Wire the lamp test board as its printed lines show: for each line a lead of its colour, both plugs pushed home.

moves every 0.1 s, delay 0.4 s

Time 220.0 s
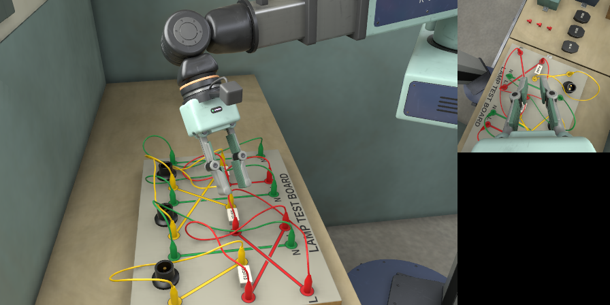C532 R500596380530582451415500447023e506548416

done
